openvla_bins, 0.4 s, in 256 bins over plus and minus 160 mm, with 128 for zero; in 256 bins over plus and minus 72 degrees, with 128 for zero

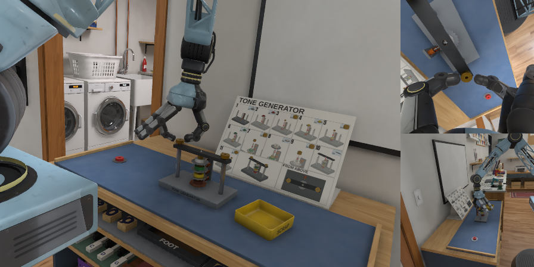R -63 21 907, -19 96 21, -90 -9 -42, 27, tips 0 -26 157, 30 125 157, 0 24 160, -30 121 160. Camera 411, 9 -96 -26

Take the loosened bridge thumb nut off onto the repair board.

128 127 129 121 204 149 46 128 128 128 128 128 128 128 128 128 128 128 128
